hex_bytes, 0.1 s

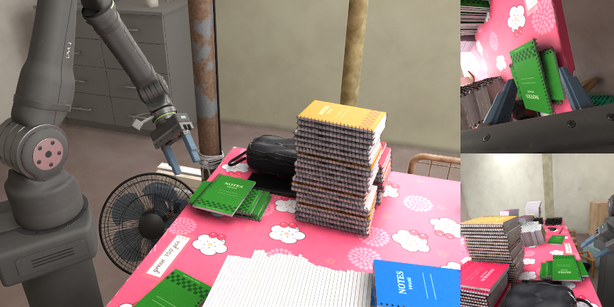R -135 582 1000, 39 70 -60, -71 64 28, 64. Camera 679, -2 48 87, 100 4 0

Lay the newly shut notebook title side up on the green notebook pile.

81B7FC7C8800800800424
